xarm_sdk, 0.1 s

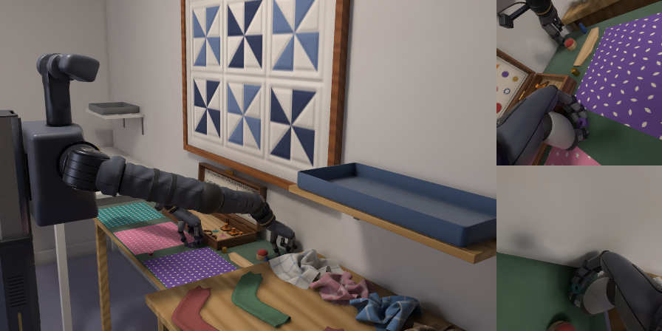R 730 -206 16, 1 0 -100, 91 -41 1, 13, tips 16 33 124, 23 61 125, 6 61 125, -10 43 56, -22 42 51. L 484 42 16, 0 0 -100, -78 63 0, 12, tips 15 -34 124, 24 -59 125, 6 -62 125, -10 -40 62, -21 -40 56. Base. Camera -215 -1473 705, 52 82 -23, 85 -53 1
right.set_servo_cartesian([729.9, -206.2, 15.7, 179.5, 0.0, 65.8])
right.set_gripper_position(113)
right.move_thumb(15.6, 32.9, 124.2)
right.move_index(23.3, 60.7, 125.1)
right.move_middle(5.9, 60.7, 125.0)
right.move_ring(-10.0, 43.2, 55.5)
right.move_little(-21.8, 41.8, 50.8)
left.set_servo_cartesian([484.2, 41.6, 16.0, -179.8, 0.2, -129.1])
left.set_gripper_position(105)
left.move_thumb(15.1, -33.6, 123.6)
left.move_index(24.1, -59.2, 125.4)
left.move_middle(5.9, -61.8, 124.7)
left.move_ring(-9.6, -40.2, 61.6)
left.move_little(-20.8, -39.8, 55.8)
base.move(0.0, 0.0, 0.0)

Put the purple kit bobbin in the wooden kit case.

right.set_servo_cartesian([729.9, -206.2, 15.7, 179.4, 0.0, 65.8])
right.set_gripper_position(3)
right.move_thumb(17.8, 42.2, 121.9)
right.move_index(22.5, 56.2, 124.1)
right.move_middle(5.8, 56.8, 123.5)
right.move_ring(-10.3, 42.6, 55.7)
right.move_little(-21.3, 41.4, 51.1)
left.set_gripper_position(0)
left.move_thumb(16.3, -42.5, 120.8)
left.move_index(22.9, -53.0, 123.4)
left.move_middle(5.9, -57.5, 123.0)
left.move_ring(-9.6, -40.2, 58.6)
left.move_little(-20.6, -39.8, 54.7)
